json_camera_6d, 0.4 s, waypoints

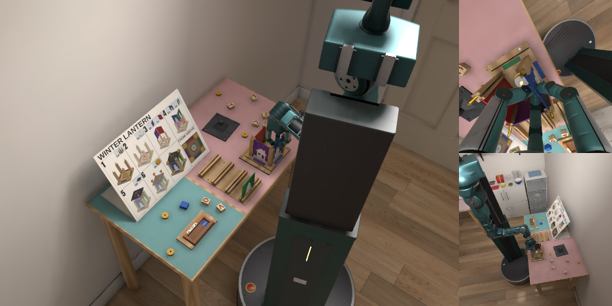R 185 -41 1783, 1 64 77, -11 76 -64, 0, tips 0 -7 151, 9 5 151, -6 3 151. Base. Camera 1469, 1 -63 -78
{"arm": {"position": [0.185, -0.041, 1.783], "rotation": [0.994, 0.078, -0.081, -0.112, 0.764, -0.636], "gripper": 0.000, "thumb": [0.000, -0.007, 0.151], "index": [0.009, 0.005, 0.151], "middle": [-0.006, 0.003, 0.151]}, "base": [0.000, 0.000, 0.000]}

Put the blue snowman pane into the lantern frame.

{"arm": {"position": [0.186, -0.038, 1.787], "rotation": [0.994, 0.079, -0.080, -0.112, 0.765, -0.634], "gripper": 0.005, "thumb": [0.000, -0.010, 0.152], "index": [0.012, 0.007, 0.152], "middle": [-0.009, 0.005, 0.152]}, "base": [0.000, 0.000, 0.000]}
